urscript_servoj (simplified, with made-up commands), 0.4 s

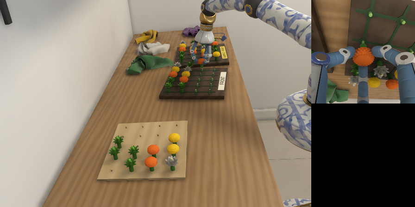R joints 52 66 -12 40 22 70 -127, 466 -529 77, 18 2 -98, 43 90 10, 32, tips 0 -23 147, 21 13 147, -21 12 147. Torso joints 511. Base. Camera 469 1045 663, 14 -88 -45, -99 -10 -11
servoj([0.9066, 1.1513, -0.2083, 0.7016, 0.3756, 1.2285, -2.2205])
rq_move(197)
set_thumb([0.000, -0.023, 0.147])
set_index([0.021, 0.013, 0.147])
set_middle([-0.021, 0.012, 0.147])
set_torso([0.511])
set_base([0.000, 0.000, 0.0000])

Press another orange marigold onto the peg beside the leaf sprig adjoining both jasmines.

servoj([0.9064, 1.1617, -0.2045, 0.7143, 0.3764, 1.2047, -2.2253])
rq_move(224)
set_thumb([0.000, -0.014, 0.143])
set_index([0.010, 0.006, 0.142])
set_middle([-0.010, 0.006, 0.142])
